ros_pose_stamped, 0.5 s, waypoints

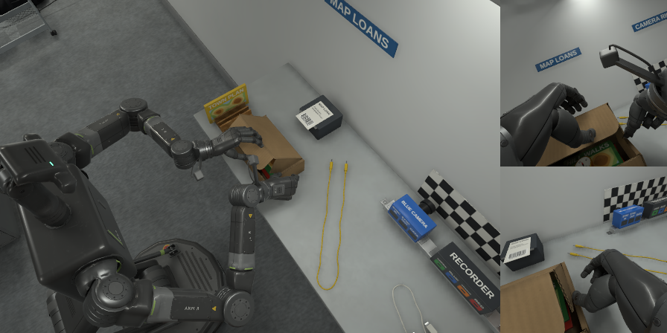R 616 -89 90, 43 52 -74, 78 -63 0, 17, tips 17 25 124, 15 69 126, 7 44 74, -10 40 66, -21 39 60. L 557 2 186, 67 -35 -66, -70 1 -72, 43, tips 15 -18 124, 22 -76 125, 4 -76 125, -12 -77 122, -27 -79 109. Base. Camera 321 -563 1185, 17 46 -87, 85 -52 -10
right_pose: {position: {x: 0.6157, y: -0.0890, z: 0.0904}, orientation: {x: -0.842, y: -0.400, z: -0.326, w: 0.155}}
right_gripper: {position: 0.0170}
right_thumb: {thumb_x: 0.0167, thumb_y: 0.0245, thumb_z: 0.1239}
right_index: {index_x: 0.0151, index_y: 0.0695, index_z: 0.1256}
right_middle: {middle_x: 0.0067, middle_y: 0.0436, middle_z: 0.0740}
right_ring: {ring_x: -0.0097, ring_y: 0.0400, ring_z: 0.0658}
right_little: {little_x: -0.0213, little_y: 0.0394, little_z: 0.0598}
left_pose: {position: {x: 0.5573, y: 0.0018, z: 0.1864}, orientation: {x: -0.588, y: 0.694, z: -0.385, w: 0.156}}
left_gripper: {position: 0.0434}
left_thumb: {thumb_x: 0.0148, thumb_y: -0.0177, thumb_z: 0.1244}
left_index: {index_x: 0.0215, index_y: -0.0761, index_z: 0.1250}
left_middle: {middle_x: 0.0040, middle_y: -0.0761, middle_z: 0.1253}
left_ring: {ring_x: -0.0122, ring_y: -0.0767, ring_z: 0.1215}
left_little: {little_x: -0.0272, little_y: -0.0788, little_z: 0.1092}
base: {forward: 0.0000, left: 0.0000, turn_left: 0.000}

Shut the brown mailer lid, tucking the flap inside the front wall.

right_pose: {position: {x: 0.6127, y: -0.0878, z: 0.0841}, orientation: {x: -0.844, y: -0.400, z: -0.325, w: 0.152}}
right_gripper: {position: 0.0196}
right_thumb: {thumb_x: 0.0123, thumb_y: 0.0215, thumb_z: 0.1248}
right_index: {index_x: 0.0151, index_y: 0.0696, index_z: 0.1256}
right_middle: {middle_x: 0.0066, middle_y: 0.0437, middle_z: 0.0739}
right_ring: {ring_x: -0.0098, ring_y: 0.0402, ring_z: 0.0654}
right_little: {little_x: -0.0211, little_y: 0.0395, little_z: 0.0598}
left_pose: {position: {x: 0.5566, y: 0.0066, z: 0.1601}, orientation: {x: -0.602, y: 0.682, z: -0.382, w: 0.164}}
left_gripper: {position: 0.0465}
left_thumb: {thumb_x: 0.0140, thumb_y: -0.0147, thumb_z: 0.1244}
left_middle: {middle_x: 0.0040, middle_y: -0.0758, middle_z: 0.1252}
left_ring: {ring_x: -0.0122, ring_y: -0.0768, ring_z: 0.1215}
left_little: {little_x: -0.0272, little_y: -0.0792, little_z: 0.1092}
base: {forward: 0.0001, left: 0.0000, turn_left: 0.000}
